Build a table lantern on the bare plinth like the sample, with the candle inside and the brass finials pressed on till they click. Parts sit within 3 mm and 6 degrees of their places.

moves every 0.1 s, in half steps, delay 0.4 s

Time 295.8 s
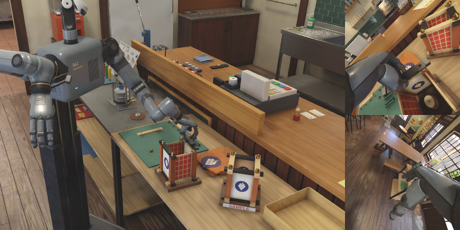C526 R403648509500600500518500402096t517487622i529606623m506607625r482607621e315599567 L525728644503600501407503463019t517470623i525434625m506435625r487458557e458692715

L500502500497502499500
L500504500
L501504502497502499500
L501506502t501490498i499507498r500499500
L501508502
L500508500
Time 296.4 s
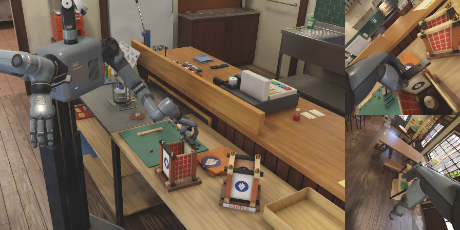C526 R403648509500600500518500402096t517487622i529606623m506607625r482607621e315599567 L525728644504600500407504464019t517470623i525434625m506435625r487458557e458692716

L500506500
hold
hold
hold
hold
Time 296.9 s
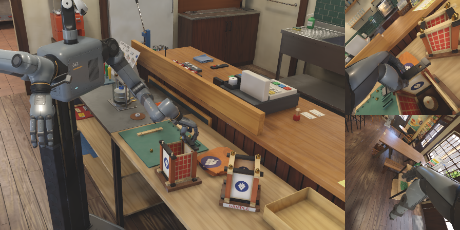C526 R403648509500600500518500402096t517487622i529606623m506607625r482607621e315599567 L526729645504600498407504465020t517471624i525435625m506436625r486457557e457692717

L500500500
L500504500500498500500
L500512500
L500518500
L500518500
L500514500
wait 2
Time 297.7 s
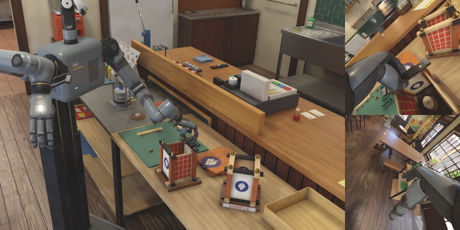C526 R403648509500600500518500402096t517487622i529606623m506607625r482607621e315599567 L526731644504600498407503464020t517471624i525435625m506436625r486457557e457693716

L500500500
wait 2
Lt501492498i500504499m500504499
Lt500497500i500501500m500501500
Lt500501500i500499500m500499500
Lt500501500i500499500m500499500
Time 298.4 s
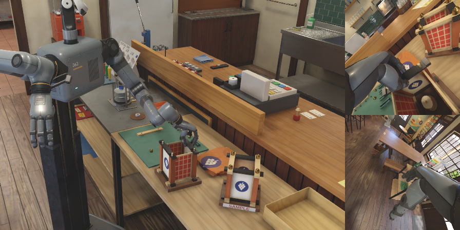C526 R403648509500600500518500402096t517487622i529606623m506607625r482607621e315599567 L526734644504600498407503464020t517471624i525435625m506436625r486457557e456693716

Lt500502500i500498500m500498500
Lt500502500i500498500m500497500
Lt500505500i500496500m500495500r500501501
Lt500504500i500497500r500501505
hold
Lr500501505
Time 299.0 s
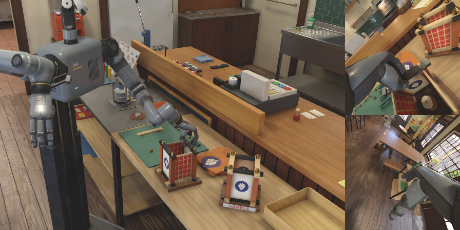C526 R403648509500600500518500402096t517487622i529606623m506607625r482607621e315599567 L526734644504600498407503464024t517474624i525433625m506433625r486457557e456693716

L498498501r500501505
L500486500
L501468502t500499500r500501503e510494506
L500442509500502500500r500501502e513490514
L498428523500506500500e509490527
